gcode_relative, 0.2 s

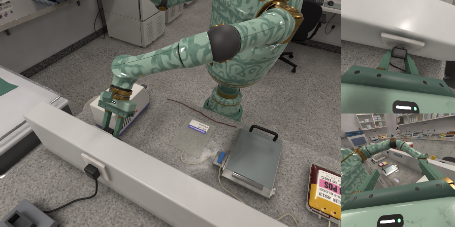R 422 -79 456, -11 99 -11, 99 12 10, 110. L 654 343 136, 41 41 -82, 71 -71 0, 35. Camera 592 809 685, -20 -66 -73, -96 27 2

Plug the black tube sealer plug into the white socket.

T1 G91 G1 X-0.5 Y-0.4 Z0.1
T2 G91 G1 X2.8 Y3.7 Z0.1 A0.0 B0.0 C0.0 S25.5
